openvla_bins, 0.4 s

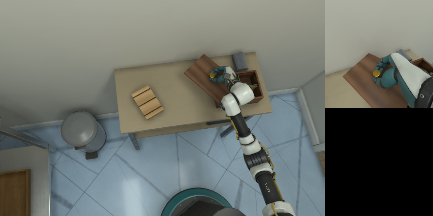R 240 -153 1206, -62 -1 78, 44 -84 33, 18, tips 15 29 124, 24 62 126, 6 63 125, -10 43 56, -22 42 51. Base. Camera 2083, 3 -30 -95

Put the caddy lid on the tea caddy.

155 118 128 130 113 76 7 128 128 128 128 128 128 128 128 128 128 128 128 128 128 128 128 128 128
